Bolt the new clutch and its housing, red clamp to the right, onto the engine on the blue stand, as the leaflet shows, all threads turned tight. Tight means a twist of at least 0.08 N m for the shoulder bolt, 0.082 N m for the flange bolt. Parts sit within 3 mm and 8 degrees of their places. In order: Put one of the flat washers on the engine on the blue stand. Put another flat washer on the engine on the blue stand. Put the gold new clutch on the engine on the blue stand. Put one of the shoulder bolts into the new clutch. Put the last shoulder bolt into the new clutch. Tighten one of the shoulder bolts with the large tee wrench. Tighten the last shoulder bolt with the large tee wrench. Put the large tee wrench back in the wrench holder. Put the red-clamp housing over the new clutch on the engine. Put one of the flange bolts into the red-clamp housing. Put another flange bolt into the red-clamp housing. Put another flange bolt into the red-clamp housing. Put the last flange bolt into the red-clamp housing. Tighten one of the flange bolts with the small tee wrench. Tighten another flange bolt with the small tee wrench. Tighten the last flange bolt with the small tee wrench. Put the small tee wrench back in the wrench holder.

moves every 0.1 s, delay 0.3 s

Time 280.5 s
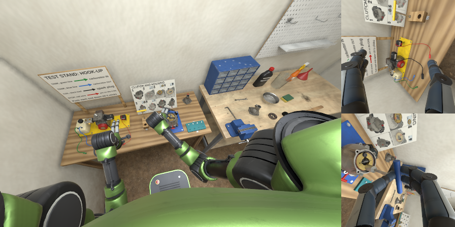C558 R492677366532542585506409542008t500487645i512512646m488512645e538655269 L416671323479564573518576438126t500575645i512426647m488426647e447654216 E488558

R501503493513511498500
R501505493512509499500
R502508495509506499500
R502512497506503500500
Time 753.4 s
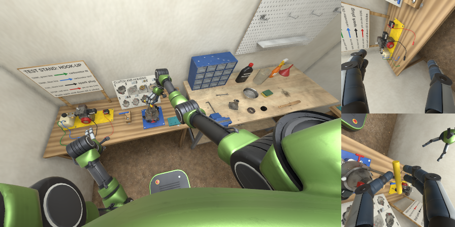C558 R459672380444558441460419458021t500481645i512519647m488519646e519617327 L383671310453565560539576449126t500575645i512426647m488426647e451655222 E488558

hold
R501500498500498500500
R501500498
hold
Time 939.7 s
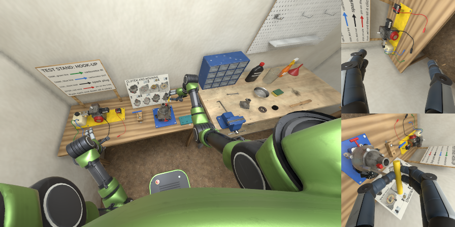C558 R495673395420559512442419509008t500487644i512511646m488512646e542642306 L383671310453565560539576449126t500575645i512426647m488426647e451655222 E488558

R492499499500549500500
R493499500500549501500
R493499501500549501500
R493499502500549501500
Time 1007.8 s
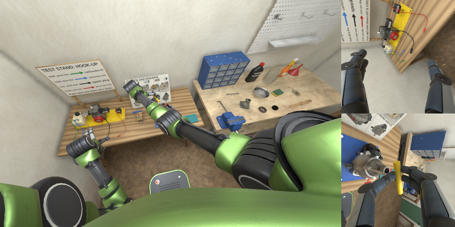C558 R467672396565559548547419535008t500487644i512512646m488512646e498618313 L383671310453565560539576449126t500575645i512426647m488426647e451655222 E488558

Rt500508497i500493498m500493497
Rt500499500i500501500m500501500
Rt500498500i500502500m500502500
Rt500498500i500503500m500503500
Rt500497500i500504500m500504500
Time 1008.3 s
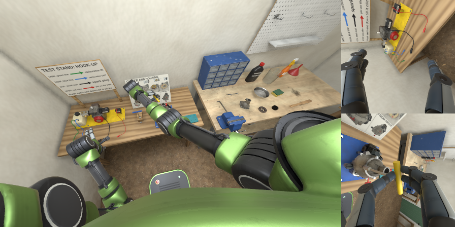C558 R467672396565559548547419535008t500487644i512512646m488512646e498617313 L383671310453565560539576449126t500575645i512426647m488426647e451655222 E488558

Rt500494500i500507500m500506500
Rt500495500
Rm500504500
hold
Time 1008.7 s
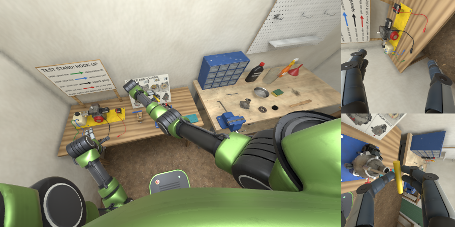C558 R467672396565559548547419535015t500484645i512515647m488515646e498617313 L383671310453565560539576449126t500575645i512426647m488426647e451655222 E488558

hold
R500497497
R497495495t500499501
R495490493500499501500
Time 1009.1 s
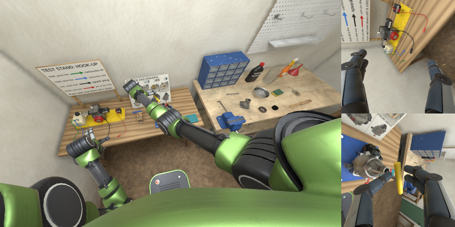C558 R467672396565559548547419535025t500479645i512521647m488520646e498617313 L383671310453565560539576449126t500575645i512426647m488426647e451655222 E488558

R494486493
R496478493500497501500
R498471494500494500500
R501471494500487500500
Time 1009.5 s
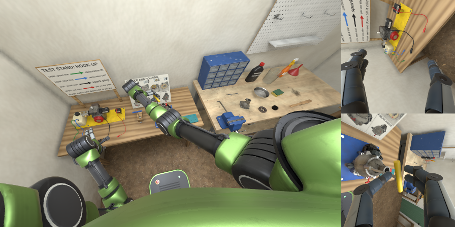C558 R466671395565559548547419535026t500478646i512521647m488521646e497618312 L383671310453565560539576449126t500575645i512426647m488426647e451655222 E488558

R504475493500479500500
R507484490501467500500
R509492488501455499500
R512497487501445499500
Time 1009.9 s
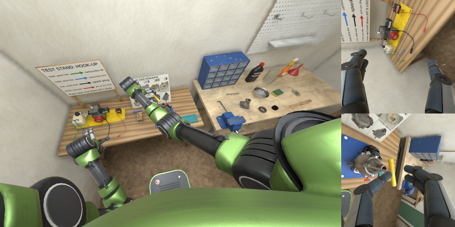C558 R464663394561560552545420539026t500478646i512521647m488521646e499621309 L383671310453565560539576449126t500575645i512426647m488426647e452655222 E488558

R515499488501439499500
R517499490501435500500
R519500492501434499500
R519499496501434499500
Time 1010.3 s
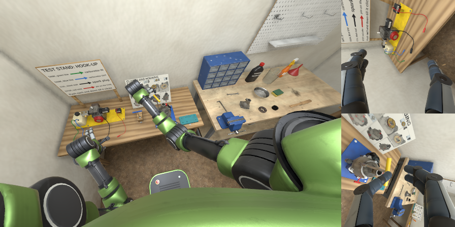C558 R465659391530559575523419555026t500478646i512521647m488521646e510636299 L383671310453565560539576449126t500575645i512426647m488426647e452655222 E488558

R518499499501433500500
R517499503500433500500
R517499505500433500500
R515499508500433500500
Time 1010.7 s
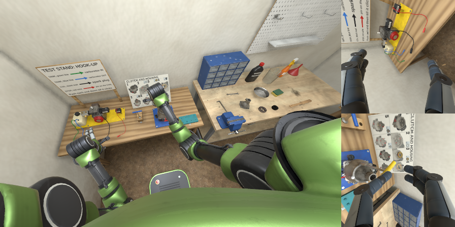C558 R469659389470559575479419555026t500478646i512521647m488521646e526647292 L383671311453565561539576449126t500575645i512426647m488426647e451655223 E488558

R514499511500433500500
R511499513501433500500
R508499514501435500500
R505502512501444500500
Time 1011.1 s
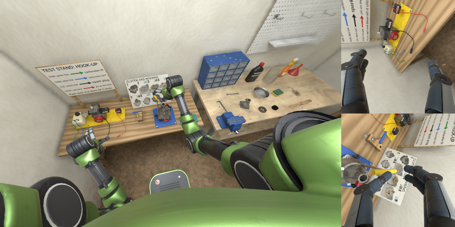C558 R473659390426559532446419524026t500478646i512521647m488521646e533644301 L383671311453565560539576449126t500575645i512426647m488426647e451655223 E488558

R503507510500456500500
R502514504500471500500
R501519501500482500500
R501521498501490499500
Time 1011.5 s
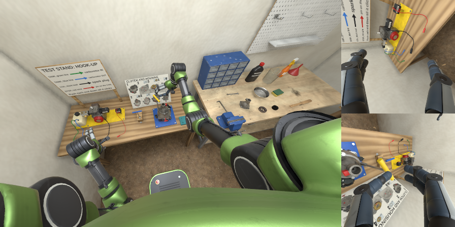C558 R476660394425558468446419477026t500478646i512521647m488521646e530623326 L383671310453565560539576449126t500575645i512426647m488426647e451655222 E488558

R499521498501494499500
R497519496
R494515494
R493511493
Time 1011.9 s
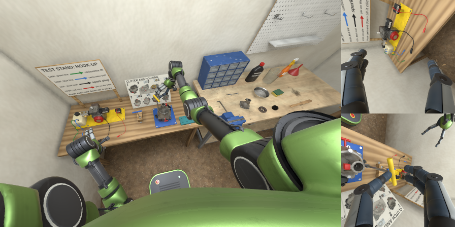C558 R477665395434558452453419466026t500478646i512521647m488521646e529616332 L383671310453565560539576449126t500575645i512426647m488426647e451655222 E488558

R494507494
R496504496
hold
hold
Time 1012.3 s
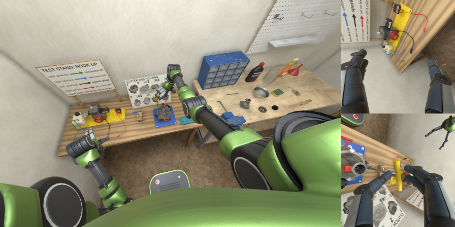C558 R475671393436559451453419465026t500478646i512521647m488521646e527615332 L383671310453565560539576449126t500575645i512426647m488426647e451655222 E488558

hold
hold
hold
hold
R500499497
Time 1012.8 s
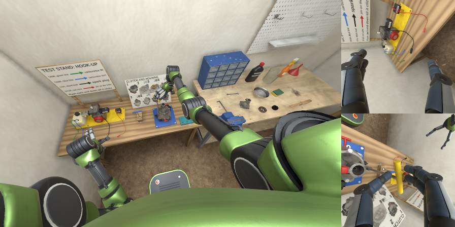C558 R474672393436559451453419464026t500478646i512521647m488521646e527615331 L383671310453565560539576449126t500575645i512426647m488426647e451655222 E488558

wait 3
Rt500504500i500497500m500497500
Rt500506500i500495500m500495500
Rt500506500
Rt500506500i500495500m500495500
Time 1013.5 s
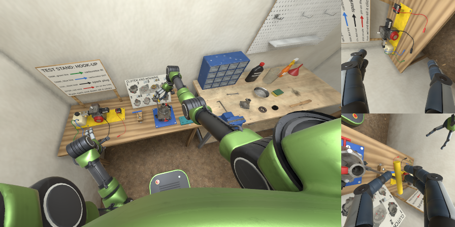C558 R473672393436559451453419464026t500478646i512521647m488521646e527616331 L383671310453565560539576449126t500575645i512426647m488426647e451655222 E488558

Rt500506500i500495500m500495500
Rt500506500i500495500m500495500
Rt500501499i500498500m500498500
Rt500510495i500493497m500493497
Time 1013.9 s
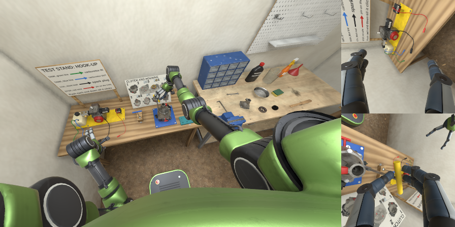C558 R473672392436559451453419464015t500484646i512516647m488516646e527616331 L383671310453565560539576449126t500575645i512426647m488426647e451655222 E488558

Rt500520489i500485493m500485493
Rt500528484i500478490m500479490
Ri500479490
R501498497500508500500
R500498496500517500500t500525486
R500499494500529500500
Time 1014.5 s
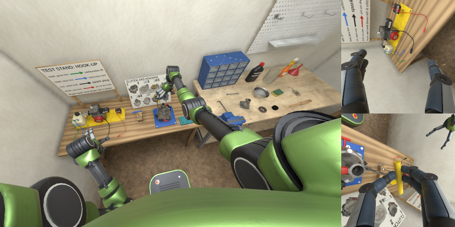C558 R473672392436559451453419465008t500488644i512513646m488513646e527616331 L383671310453565560539576449126t500575645i512426647m488426647e451655222 E488558

R499499492500537501500
R498500491500545501500
R496500491500551501500
R494499491500555501500
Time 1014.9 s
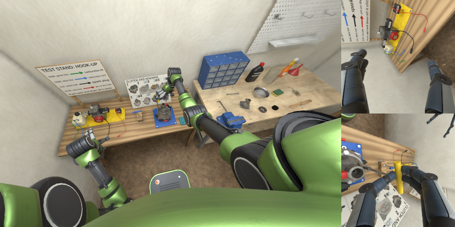C558 R473672392427559466446419475008t500488644i512513646m488513646e529624325 L383671310453565560539576449126t500575645i512426647m488426647e451655222 E488558

R492499492500557500500
R492499494500558501500
R491499496500558501500
R491499498500558501500
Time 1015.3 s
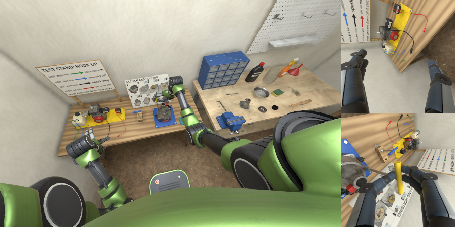C558 R471672391420559514442419509008t500488644i512513646m488513646e533640307 L383671310453565560539576449126t500575645i512426647m488426647e451655222 E488558

R491499499500558501500
R492499501500558501500
R492499503500559501500
R493499504500559500500
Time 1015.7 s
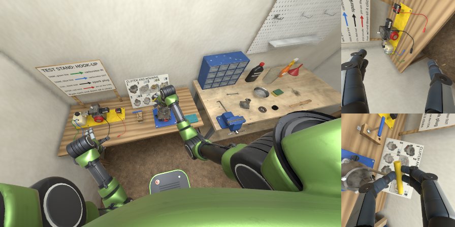C558 R468672391447559561461419544008t500488644i512513646m488513646e532647292 L383671310453565560539576449126t500575645i512426647m488426647e451655222 E488558

R493499505500558500500
R495499506500558500500m500479490
R496499506500557501500
R498499506500554501500
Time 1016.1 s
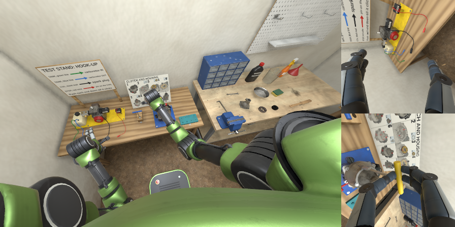C558 R466672394504559581502419559008t500488644i512513646m488513646e519643294 L383671311453565560539576449126t500575645i512426647m488426647e451655223 E488558

R500498505500548501500
R502498504500538501500
R502498502500527501500
R502498500500515501500
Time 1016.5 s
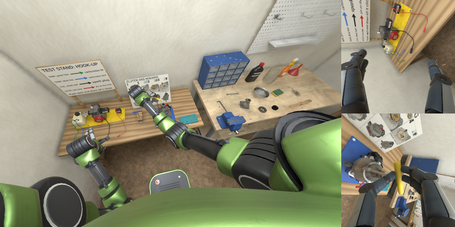C558 R466673396547558566534419548008t500488644i512513646m488513646e507633303 L383671310453565560539576449126t500575645i512426647m488426647e451655222 E488558

R502498499500507501500
hold
hold
hold
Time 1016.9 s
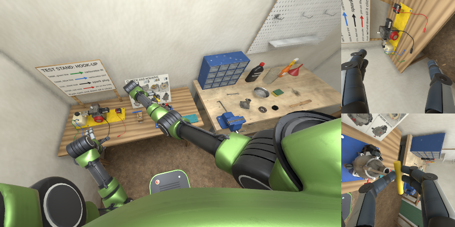C558 R467672396565558549547419535008t500488644i512513646m488513646e499619311 L383671310453565560539576449126t500575645i512426647m488426647e452655222 E488558

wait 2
Rt500520490i500483492m500483492
Rt500508497i500493498m500493498
Rt500499500i500501500m500501500
Rt500498500i500502500m500502500
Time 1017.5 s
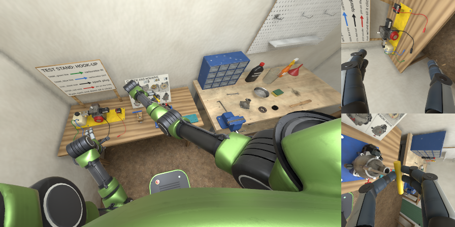C558 R467672396565559548547419535008t500488645i512513646m488513646e498618312 L383671310453565560539576449126t500575645i512426647m488426647e451655222 E488558

Rt500498500i500503500m500503500
Rt500497500i500504500m500504500
Rt500493500i500506500m500506500
Rm500504500
Rm500503500
hold
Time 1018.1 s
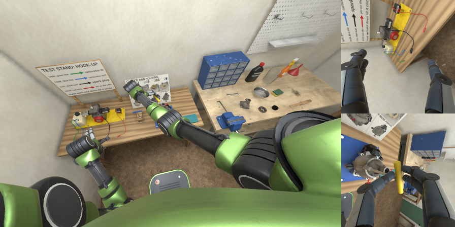C558 R467672396565559548548419535016t500484645i512517646m488517646e498618312 L383671310453565560539576449126t500575645i512426647m488426647e451655222 E488558

hold
R499497497
R496494496
R493490494
R492485494499499500500
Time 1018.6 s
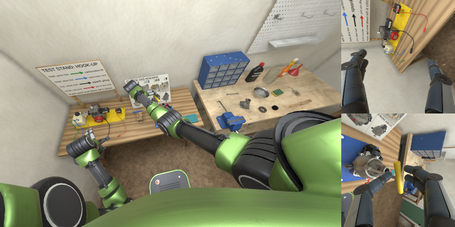C558 R467672396565559548548419535026t500478645i512521646m488521646e498618312 L383671310453565560539576449126t500575645i512426647m488426647e451655222 E488558

R494478494499497500500
R498471494500494500500
R502471494500486500500
R505475492500478500500
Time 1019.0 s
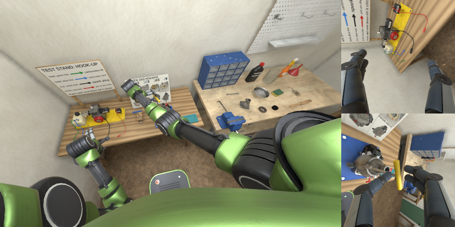C558 R464669395564559548547419536026t500478645i512521646m488521646e497618312 L383671310453565560539576449126t500575645i512426647m488426647e451655222 E488558

R507484490500466500500
R509492488500455500500
R513497488501445499500
R516499488501439499500
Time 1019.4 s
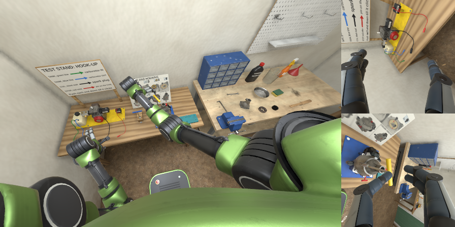C558 R464660393554560559540420544026t500478645i512521646m488521646e500624308 L384671310453565560539576449126t500575645i512426647m488426647e452655222 E488558

R517499490501435500500
R519499492501434500500
R519499496501434500500
R519500499501433500500
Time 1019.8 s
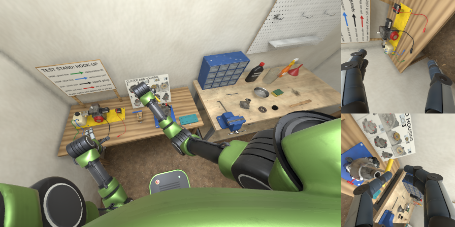C558 R466659390508559580506420559026t500478645i512521646m488521646e514640297 L383671310453565560539576449126t500575645i512426647m488426647e451655222 E488558

R517499503500433500500
R516499505500433500500
R515499508500433500500
R514499511501433501500
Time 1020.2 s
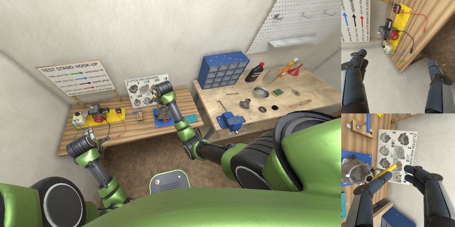C558 R471659389443559558459419543026t500478645i512521646m488521646e531647294 L383671311453565560539576449126t500575645i512426647m488426647e451655223 E488558

R511499513501433501500
R508499514500435500500
R505502513500444500500
R503507510501456500500
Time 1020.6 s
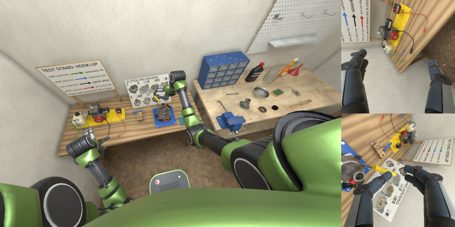C558 R474659391419559509442419507026t500478645i512521646m488521646e533641306 L383671310453565560539576449126t500575645i512426647m488426647e451655222 E488558

R502514504501471500500
R501519500501482499500
R501521498501490499500
R499521498501494499500
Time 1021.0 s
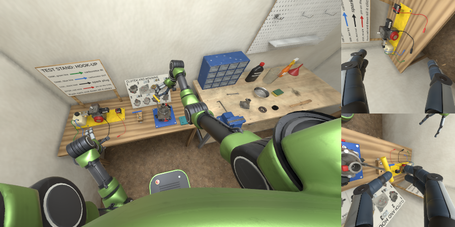C558 R476661395429558459450418471026t500478645i512521646m488521646e530622327 L383671310453565560539576449126t500575645i512426647m488426647e451655222 E488558

R497518497
R494515494500499500500
R493511493
R494508494
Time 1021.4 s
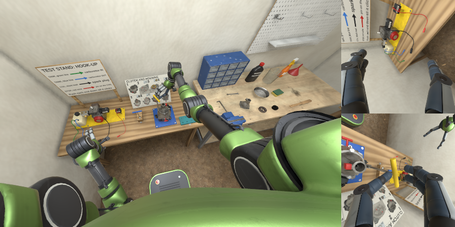C558 R476668395436559451453419464026t500478645i512521646m488521646e528614333 L383671310453565560539576449126t500575645i512426647m488426647e451655222 E488558

R496504495
hold
hold
hold
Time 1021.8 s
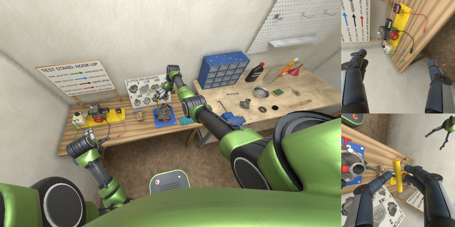C558 R474672393436558450454419464026t500478645i512521646m488521646e527614332 L383671310453565560539576449126t500575645i512426647m488426647e451655222 E488558

R501500498500499500500
hold
R501500498501499500500
hold
hold
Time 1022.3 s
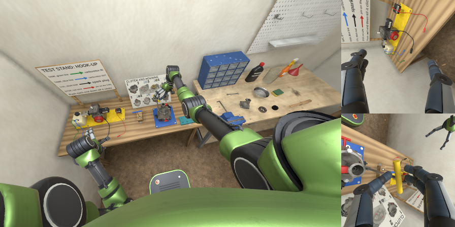C558 R473672393436558450454419464026t500478645i512521646m488521646e526614332 L383671310453565560539576449126t500575645i512426647m488426647e451655222 E488558

hold
Rt500503500i500496500m500496500
Rt500504500
Ri500496500m500495500
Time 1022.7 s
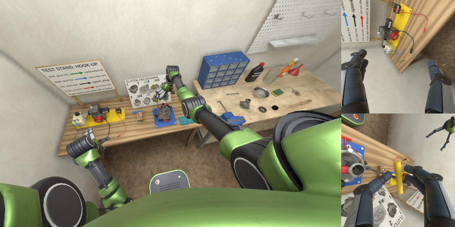C558 R474672393436559450454419463026t500478645i512521646m488521646e526614332 L383671310453565560539576449126t500575645i512426647m488426647e451655222 E488558

Rt500504500i500495500m500495500
Rt500504500m500495500
Rt500504500i500496500m500495500
Rt500504500i500495500m500495500
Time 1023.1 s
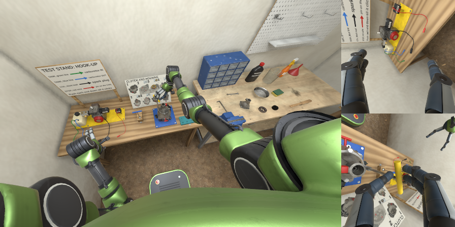C558 R474673393436559450454419463018t500482645i512517646m488517646e526615332 L383671310453565560539576449126t500575645i512426647m488426647e451655222 E488558

Rt500499500i500495500m500500499
Rt500505498i500496498m500496498
Rt500515493i500489495m500488495
Rt500525487i500482491m500481492
Rt500526485i500480490m500479490
R500498498500501500500t500525486
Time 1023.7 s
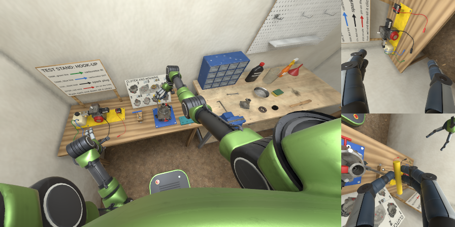C558 R474672393436559450454419463011t500484645i512512647m488513646e526614332 L383671310453565560539576449126t500575645i512426647m488426647e451655222 E488558

R500498497500509500500
R500499495500519500500t500524487
R500499493500531500500
R499499491500539500500
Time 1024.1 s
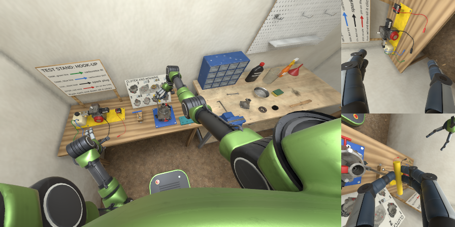C558 R473672393436559450454419464008t500487644i512512646m488512646e527615332 L383671310453565560539576449126t500575645i512426647m488426647e451655222 E488558

R497499490500547500500
R495499490500552500500
R494499491500556500500
R493499493500557501500
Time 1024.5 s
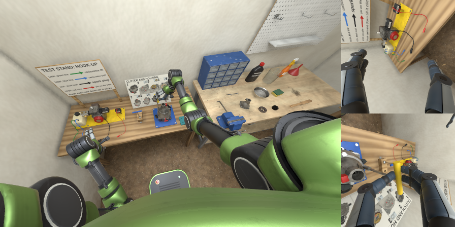C558 R472672392423559476443419482008t500487644i512512646m488512646e530628321 L383671310453565560539576449126t500575645i512426647m488426647e451655222 E488558

R492499494500558501500
R492499496500558501500
R492499498500558501500
R491499500500558501500
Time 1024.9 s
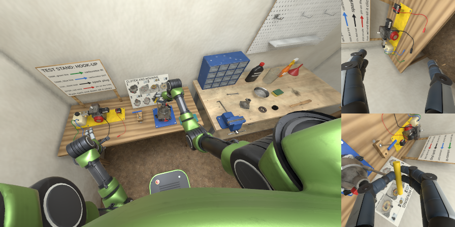C558 R470673391427559534446420525008t500487644i512511646m488512646e533645298 L383671310453565560539576449126t500575645i512426647m488426647e451655222 E488558

R492499501500559501500
R492499502500559500500
R493499504500559500500
R493499505500558500500
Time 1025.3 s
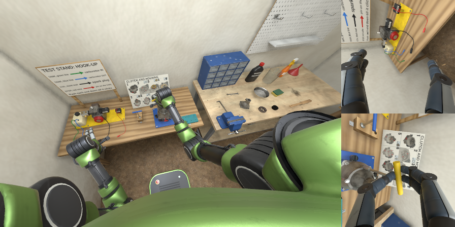C558 R468673392459559569469419550008t500487644i512511646m488512646e530648291 L383671310453565560539576449126t500575645i512426647m488426647e451655222 E488558

R495499506501558500500
R497499506501557500500
R498498506501553501500
R499498505500547501500
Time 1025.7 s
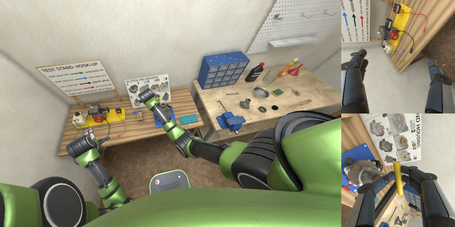C558 R466673394512559580508419558008t500487644i512511646m488512646e519643294 L383671311453565560539576449126t500575645i512426647m488426647e451655223 E488558

R501498504500537501500
R502498502500526501500
R503498500500515501500
hold
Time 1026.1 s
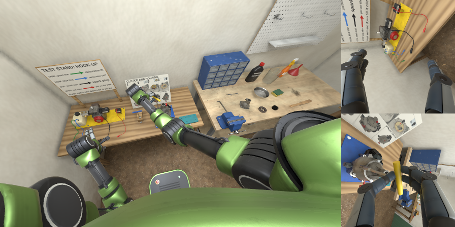C558 R466673396559558556541419541008t500487644i512511646m488512646e501623309 L383671310453565560539576449126t500575645i512426647m488426647e452655222 E488558

hold
hold
R501498499
hold
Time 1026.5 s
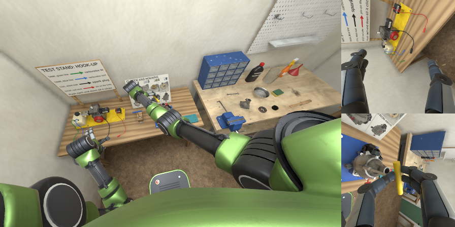C558 R467673396566558548547419535008t500487644i512511646m488512646e498618312 L383671310453565560539576449126t500575645i512426647m488426647e451655222 E488558

hold
hold
R501498499
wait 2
R502499500
R502499500500500501500
R503499501499500502500
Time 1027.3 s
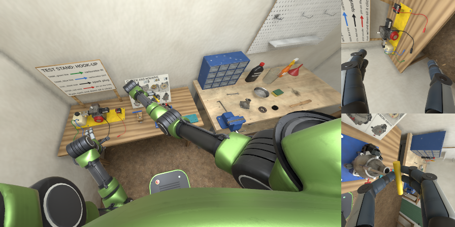C558 R467673396565558548547419535008t500487644i512511646m488512646e498618312 L383671310453565560539576449126t500575645i512426647m488426647e451655222 E488558

hold
R503499500499500502500
Rt500518491i500485493m500484493
R502500499t500506498i500495498m500494498
Rt500499500i500501500m500501500
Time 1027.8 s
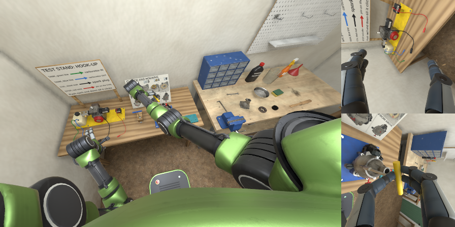C558 R467673397565560548548420536008t500487644i512511646m488512646e498618313 L383671310453565560539576449126t500575645i512426647m488426647e451655222 E488558

Rt500498500i500502500m500502500
Rt500497500i500503500m500503500
R502499499t500497500i500504500m500504500
Rt500494500i500506500m500506500
